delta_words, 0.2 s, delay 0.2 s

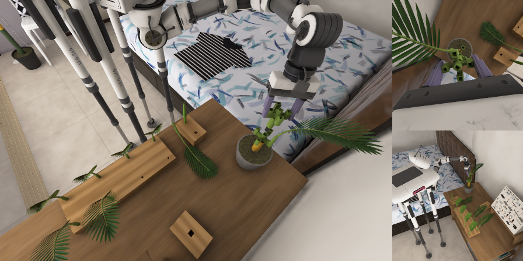R 249 423 319, -4 97 -25, -99 -1 12, 65. Base. Camera 754, 1 85 52, 100 -2 0

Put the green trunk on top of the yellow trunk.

R right 2 down 8 near 3 tipaway 0 close 10 B500500500
